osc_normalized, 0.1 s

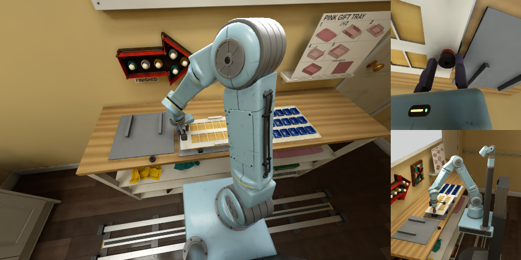R 404 202 76, -1 0 -100, -44 90 0, 38. Base. Camera 13 175 614, 59 -8 -80, -13 -99 0

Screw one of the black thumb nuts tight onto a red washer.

[-0.017, -0.012, 0.000, 0.000, 0.000, 0.345, -0.05, 0.000, 0.000, 0.000]
